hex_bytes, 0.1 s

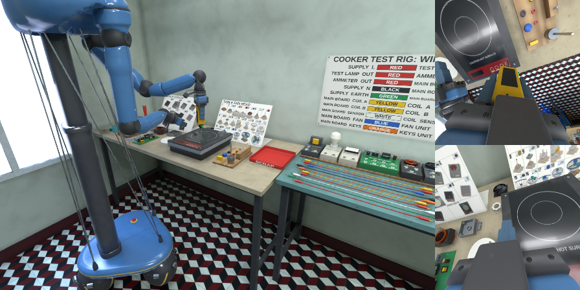R -232 451 1470, 44 51 74, 81 13 -58, 0. L -106 347 1281, -2 100 -1, 37 0 -93, 46. Base. Camera 612, -1 38 92, 100 2 0

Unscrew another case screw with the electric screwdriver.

800800800800800800FFF8A76C07E97FD7F1780A4C800800800
